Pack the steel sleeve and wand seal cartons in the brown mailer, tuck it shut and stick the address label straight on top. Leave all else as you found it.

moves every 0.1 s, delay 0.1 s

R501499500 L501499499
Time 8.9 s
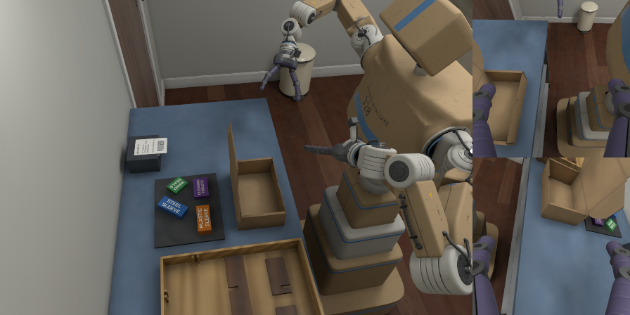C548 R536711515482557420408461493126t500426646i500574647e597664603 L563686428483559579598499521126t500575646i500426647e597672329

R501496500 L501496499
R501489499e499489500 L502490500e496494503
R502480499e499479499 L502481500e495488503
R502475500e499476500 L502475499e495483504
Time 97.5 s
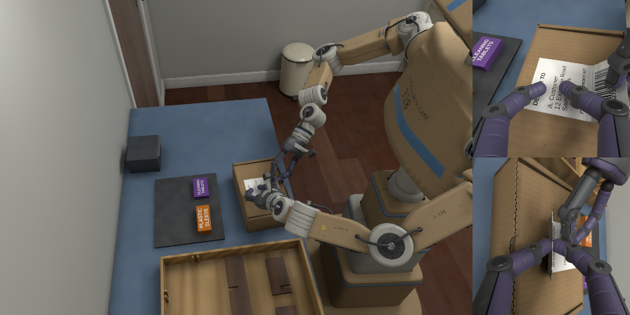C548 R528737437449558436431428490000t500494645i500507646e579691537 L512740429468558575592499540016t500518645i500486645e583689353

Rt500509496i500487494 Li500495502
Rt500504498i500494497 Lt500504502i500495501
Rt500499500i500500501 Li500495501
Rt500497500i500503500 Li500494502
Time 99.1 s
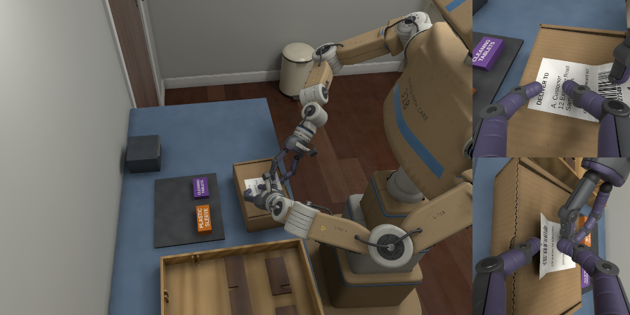C548 R529736437449558437432428490016t500481647i500514647e580691537 L511740428468558575592499540023t500521646i500482647e583689352

R509496501t500503499
R507497501t500503499 Lt500497500
R507497501t500504498 Lt500496500i500502500
R508497502 Lt500495500
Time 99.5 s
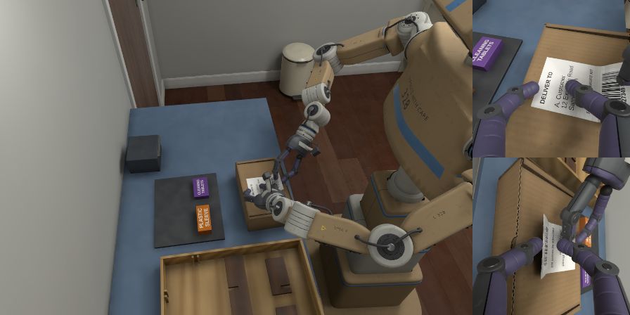C548 R531735437449558437432428490015t500482647i500514647e580692538 L512740429468558575592499540030t500525647i500478647e583689352

R509497502t500504498 Lt500494499i500503499
R510497502 Lt500492499i500503499
R507498503t500501500 Lt500492499
R506499502t500499501 Lt500492499
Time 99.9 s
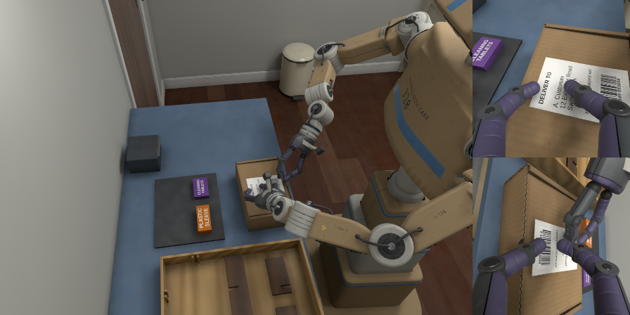C548 R535734438449558436432428490011t500486645i500514647e581692539 L512740429468558575592499540027t500522647i500479647e583689353

R506499501 Li500504499
R507499502 Lt500492498i500505499
R509499502 Lt500491498
R507499502 Lt500490498i500506499
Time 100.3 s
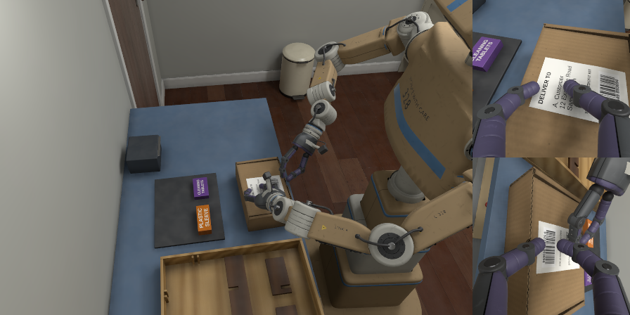C548 R538734438449558436431428490012t500485646i500514647e582693541 L512740429468558575592498540027t500522647i500479647e583689353

R504499501 Lt500490497i500506498
Lt500490497i500507498
Lt500490497
Li500507498
R501495506t500489500i500512500 L502504498
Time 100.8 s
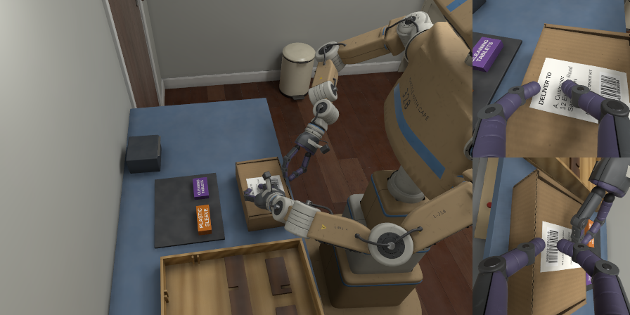C548 R539734439449558436431428490012t500485646i500514647e583693541 L512740429468558575592499540023t500520646i500480647e583689353

R500489516t500482500i500519500 L503497498
R500483527e502483525 L510492501i500508498
R501479533e504478530 L521490505499502501500
R503478536e508477532 L528493508t500505502i500504499
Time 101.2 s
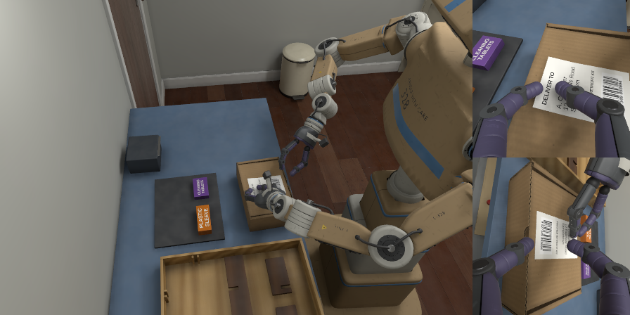C548 R538731445449558436431428490042t500470646i500529647e583689547 L513739429468560574591499541012t500512644i500483646e584690351

R502477537 L530494509500503500500t500507502i500502499
R500478537t500499500 L524499507i500501499
R500480536 L513507504t500504500i500500499
R500481533 L506511502t500502500
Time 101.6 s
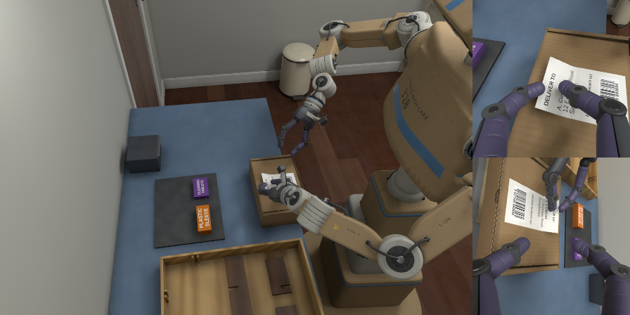C548 R538721462449558436431428490049t500467646i500533647e590678563 L524738432470560574593500538016t500518646i500485645e589694347

R500484525 L502509500i500499500
R500489516 L501505499i500499501
Li500498501
L501504499499500500500
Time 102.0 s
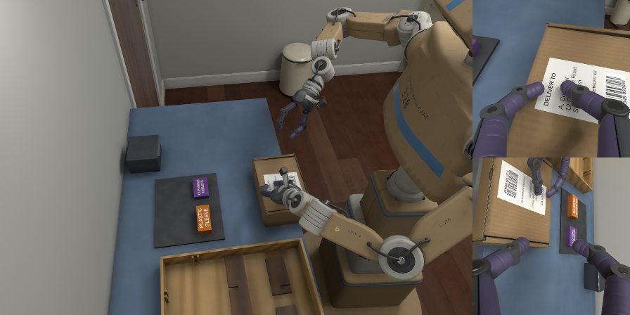C548 R538715472449558436431428490050t500466646i500533647e593673569 L525740433470559575593500537018t500519645i500484645e590695347

R500499499 Li500497502
hold
L501498499t500514501i500482502
L502487499t500519500i500476501
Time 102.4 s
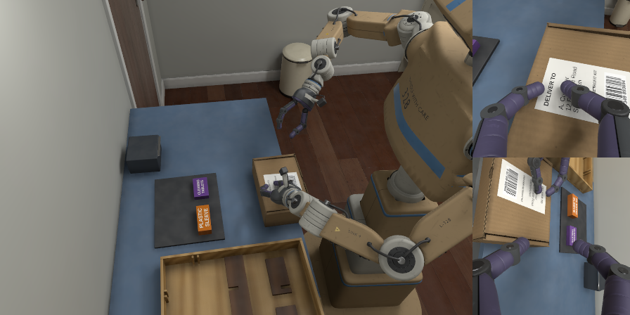C548 R538715472449558436431428490050t500466646i500533647e593673569 L525740433470559575593500537018t500519646i500485645e589695347

L500475494t500518500i500474500e494488491
L500468487t500505500i500491500
L500468476t500498500i500501500
R502498499 L499470466i500506500
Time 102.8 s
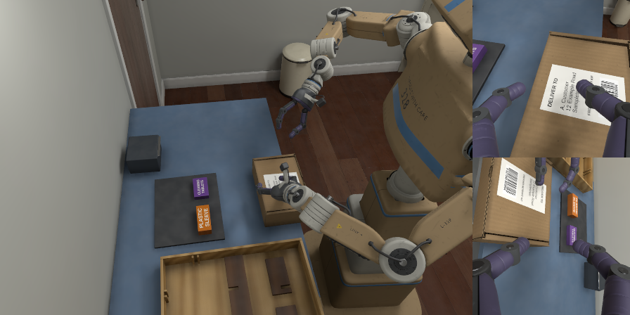C548 R538716472449558436431428490050t500466646i500533647e593673569 L524730429470560574593500538059t500537646i500462647e588689341

L498474460
L498475458
L498478464
L499482473
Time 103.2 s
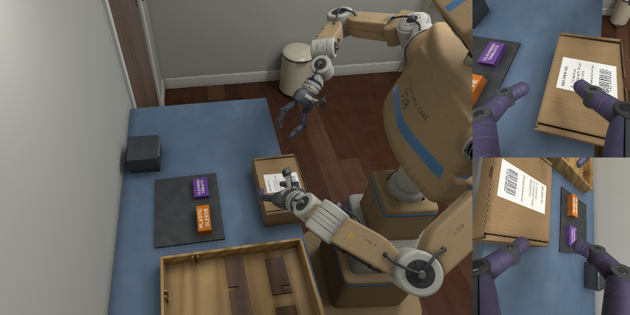C548 R538715472449558436431428490050t500466646i500533647e593673569 L523720413470560574593500538051t500534646i500467647e591683332

L500489483
hold
L501498499
hold
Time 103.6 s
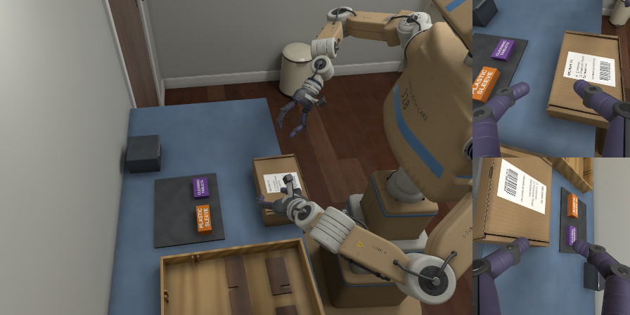C548 R538716472449558436431428490050t500466646i500533647e593673569 L523716407470560574593500537051t500534646i500467647e591681330

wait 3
L500499500
L499499501
hold
hold
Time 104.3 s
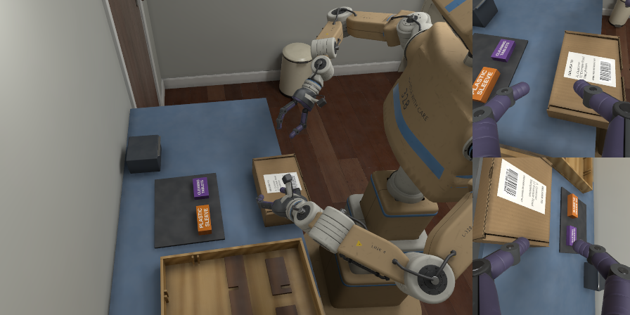C548 R538716471449558436431428490050t500466646i500533647e593673569 L522717407470560574593500537051t500534646i500467647e591681330

hold
L512504509499502507500t500499500i500502500
L523510520497503515500t500495499i500508499
L531514529497504520500t500499500i500502500
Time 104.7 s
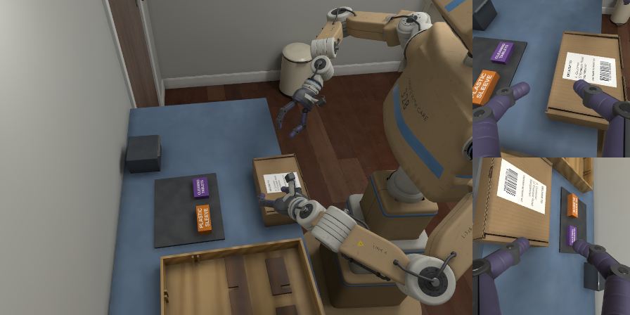C548 R538716471449558436431428489050t500466646i500533647e593673569 L526719411466558574593510535047t500533646i500469646e595685329

L534515532497505522500t500494499i500508498
L536516534496506524500t500498500i500500501e527528501
L536516533496505524500t500497499i500505499e527528504
L537517534496505524500t500500501i500498501e531532509
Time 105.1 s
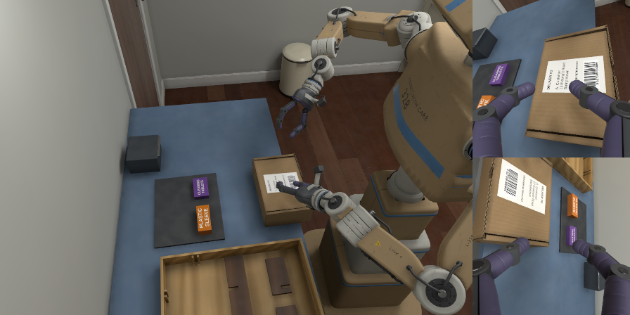C548 R538715472449558436431428490050t500466646i500533647e593673569 L540725425454549574587542526039t500529645i500473646e606696329

L536518533497505523500
L530519529497505521500
L524523523497504517500
L513527513499502510500
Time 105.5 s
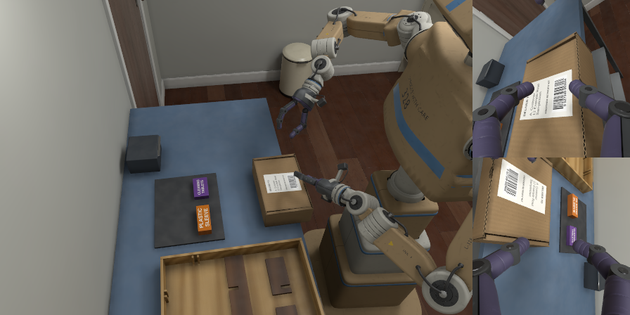C548 R538715472449558436431428490050t500466646i500533647e593673569 L551733436447540575574564519040t500529646i500472647e616707334

L503527504500501505500
L494519499
L488511498
L483503497
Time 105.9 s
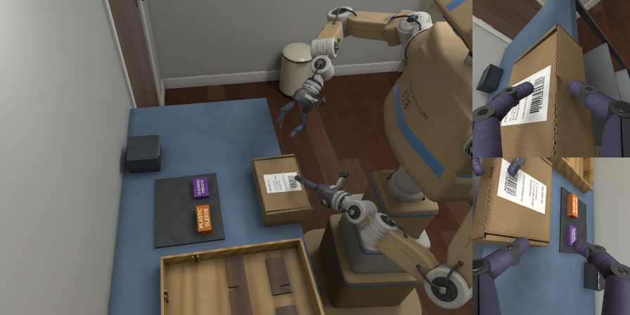C548 R538716472449558436431428490050t500466646i500533647e593673569 L551742438445536575570569518041t500529646i500472647e622712339

L480500496
L477498495
L477498496
L477499496
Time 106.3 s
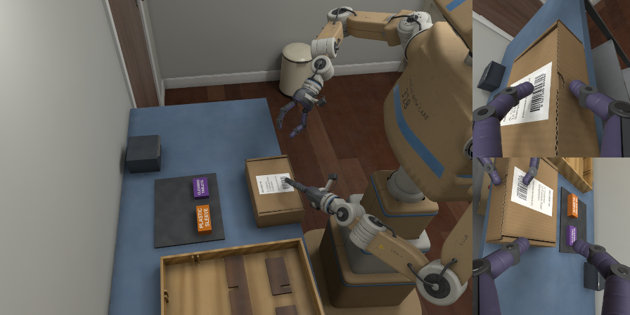C548 R538716472449558436431428490050t500466646i500533647e593673569 L541743437445536575570569517041t500529646i500472647e615711341

L478498496
L478498496
L480499496
L487502497t500500499
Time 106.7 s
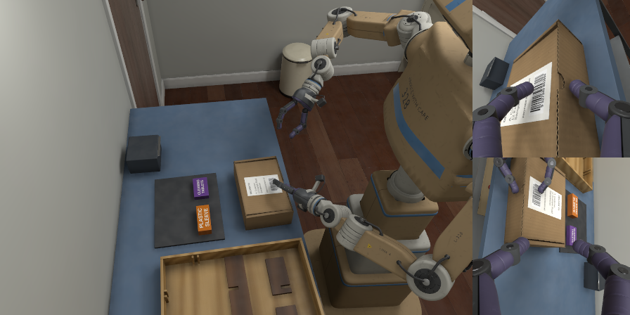C548 R538716472449558436431428490050t500466646i500533647e593673569 L532743435445536575570569518041t500529646i500472647e610709343

L495506499
L500509499
L502509499
L502505500
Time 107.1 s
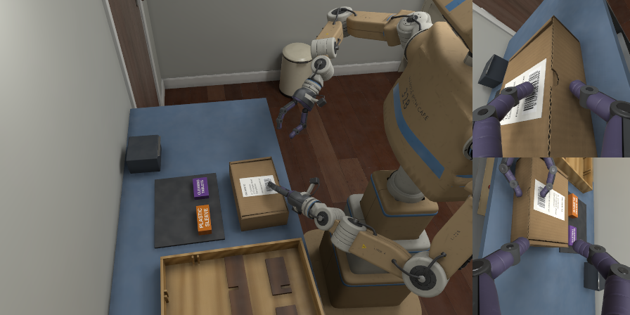C548 R538716472449558436431428490050t500466646i500533647e593673569 L530746435445536575570569517041t500529645i500472647e609709344

Lt500500501
hold
Li500503500
hold
L501502500
L501504500i500504500
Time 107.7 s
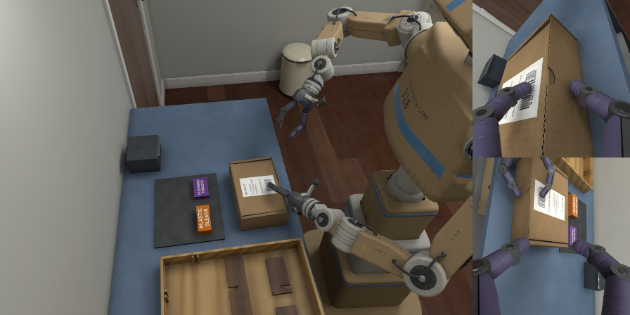C548 R538716472449558436431428490050t500466646i500533647e593673569 L530747435445536575570570518044t500529646i500469647e609710345

L502505500
L502506500i500506500
L502506500i500507499
Li500509499
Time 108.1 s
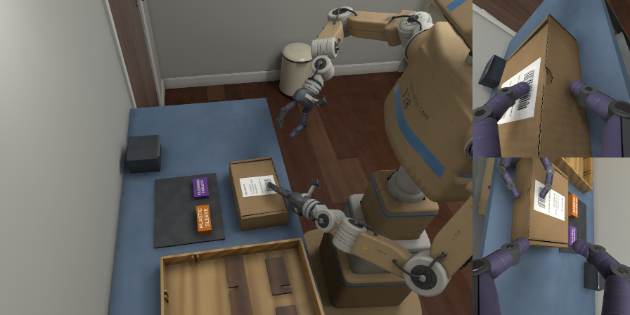C548 R538715472449558436431428490050t500466646i500533647e593673569 L531748435445535576569570518046t500529646i500466647e610710345

Li500510499
Li500512499
L501503499i500513499
L501495499i500514498e495496497
L501486499t500504500i500510498e494493493
L503474500
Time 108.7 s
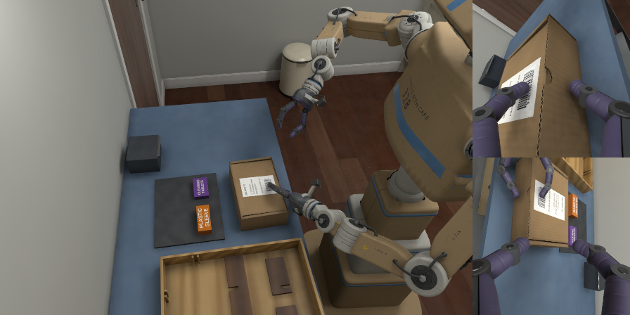C548 R538716472449558436431428490050t500466646i500533647e593673569 L531746435445536575569570518041t500529646i500471647e609709344

L505466498500500499500t500504500i500497500
L505462494500499498500t500507500i500488501
L504461488501499496500i500487501
L502465474502498490500t500504500
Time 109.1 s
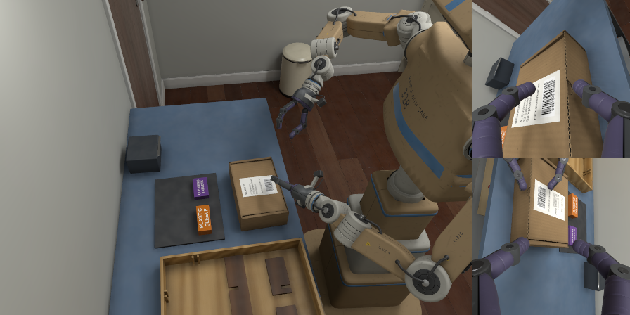C548 R538715472449558436431428490050t500466646i500533647e593673569 L532733434445538575571568518051t500536646i500469646e608705338

L499472461503497485500
L497476453504496482500
L497478452504496481500
L498482461503497484500
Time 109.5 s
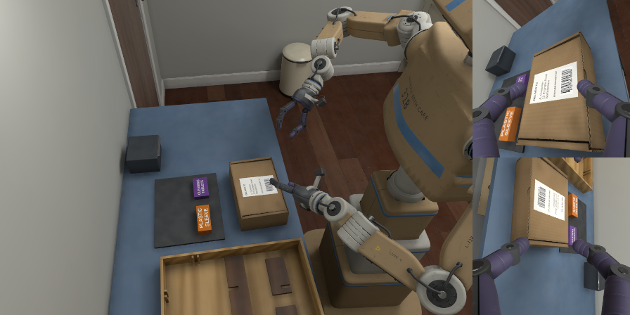C548 R538716472449558436431428490050t500466646i500533647e593673569 L531722417450545574583550525059t500538646i500463646e606693326

L498487472502498488500
L499492484501499493500
hold
hold
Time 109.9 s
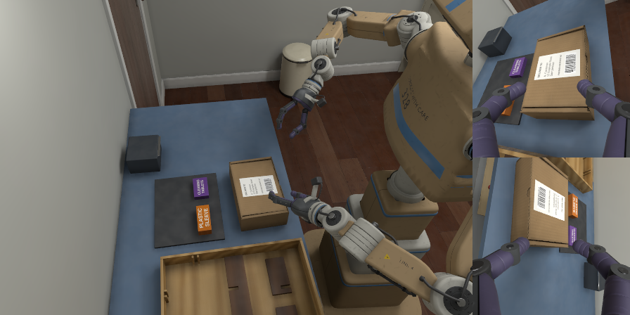C548 R538716471449558436431428490050t500466646i500533647e593673569 L531718407455550574588537528059t500538646i500463646e606688322

hold
hold
hold
hold
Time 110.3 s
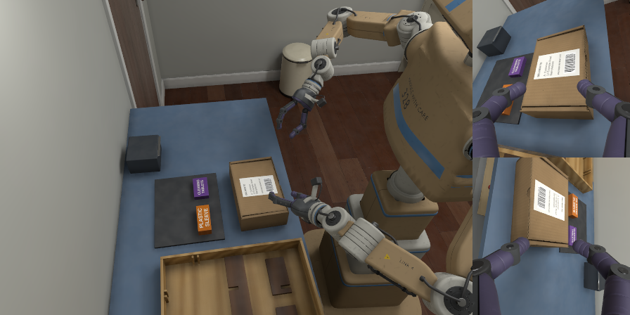C548 R538716472449558436431428490050t500466646i500533647e593673569 L531718407455551574588537528059t500538646i500463646e606688322

hold
hold
hold
hold
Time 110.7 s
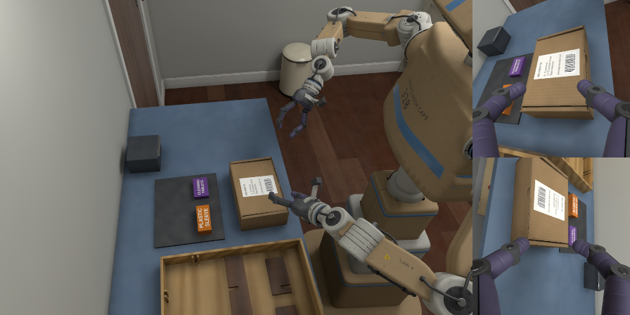C548 R538716471449558436431428490050t500466646i500533647e593673569 L531718407455551574588537528059t500538646i500463646e606688322

done
